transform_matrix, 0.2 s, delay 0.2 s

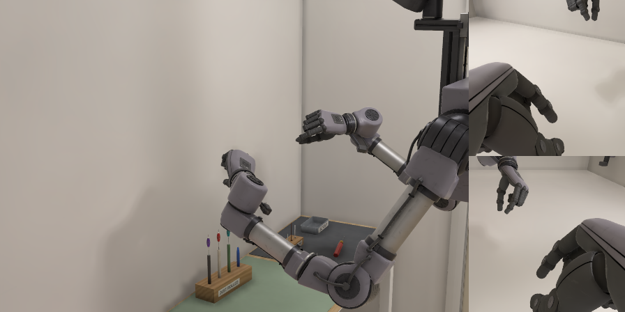R 582 -157 455, 82 39 -42, -13 83 54, 9, tips 15 30 124, 22 64 126, 5 43 74, -11 40 66, -27 38 60. L 612 175 418, 84 -35 -42, -4 73 -68, 10, tips 15 -29 125, 22 -63 126, 5 -44 74, -11 -40 66, -27 -38 59. Base. Camera -328 1512 882, 55 -80 -24, -82 -57 -2
right matrix: -0.561 -0.126 0.818 0.582 0.388 0.833 0.394 -0.157 -0.731 0.539 -0.418 0.455; gripper: 0.009; thumb: 0.015 0.030 0.124; index: 0.022 0.064 0.126; middle: 0.005 0.043 0.074; ring: -0.011 0.040 0.066; little: -0.027 0.038 0.060
left matrix: -0.549 -0.039 0.835 0.612 -0.586 0.730 -0.351 0.175 -0.596 -0.682 -0.423 0.418; gripper: 0.010; thumb: 0.015 -0.029 0.125; index: 0.022 -0.063 0.126; middle: 0.005 -0.044 0.074; ring: -0.011 -0.040 0.066; little: -0.027 -0.038 0.059
base: 0.000 0.000 0.000

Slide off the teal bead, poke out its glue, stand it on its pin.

right matrix: -0.574 0.053 0.817 0.630 0.301 0.942 0.150 -0.082 -0.762 0.333 -0.556 0.449; thumb: 0.014 0.029 0.124; index: 0.022 0.064 0.125; middle: 0.005 0.043 0.075
left matrix: -0.596 -0.017 0.803 0.633 -0.316 0.924 -0.215 0.125 -0.739 -0.381 -0.556 0.438; gripper: 0.009; thumb: 0.016 -0.029 0.125; index: 0.022 -0.064 0.126
